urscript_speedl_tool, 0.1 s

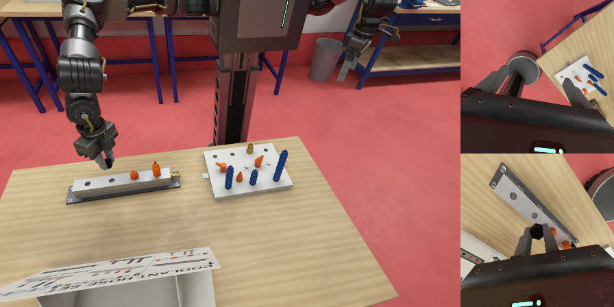R -328 594 507, 0 100 1, 32 -1 95, 23. L 430 391 792, 0 100 0, -60 0 -80, 110. Base. Camera 729, 6 72 69, 100 -8 0

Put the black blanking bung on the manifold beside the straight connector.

speedl(in_tool([0.010, -0.001, 0.083, 0.02, 0.08, -0.10]), a=5) # right
rq_move(255) # right
speedl(in_tool([0.000, 0.000, 0.000, 0.00, 0.00, 0.00]), a=5) # left
rq_move(0) # left
set_base([0.000, 0.000, 0.00])
